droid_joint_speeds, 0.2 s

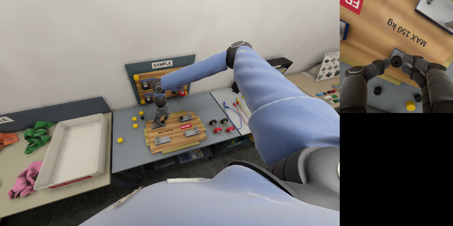R joints 86 26 -114 106 -66 -12 51, 658 -75 70, 1 -1 -100, -47 89 -1, 28, tips 0 -26 176, 15 24 178, -15 25 178. Torso joints 857. Camera 131 -21 865, 59 -13 -79, -22 -98 0

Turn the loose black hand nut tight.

[0.09, -0.03, -0.14, 0.01, 0.14, 0.05, -1.71, 0.81, 0.000, 0.000, 0.000, 0.000, 0.000, 0.000, 0.000, 0.000, 0.000, 0.000]
